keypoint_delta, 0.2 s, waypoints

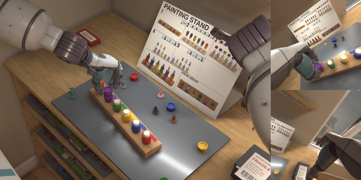R 324 596 622, 9 99 9, 82 -12 56, 119, tips 21 -14 152, 30 130 154, 6 130 155. L -100 886 926, 0 100 -2, -72 -1 -69, 37, tips 22 -29 153, 33 -87 155, 9 -86 154. Camera 997, 0 70 72, 100 0 0

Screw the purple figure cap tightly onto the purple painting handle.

R501501501500500498498501500t500500500i500500500 L501500498548501486453500520t500500500m500500500
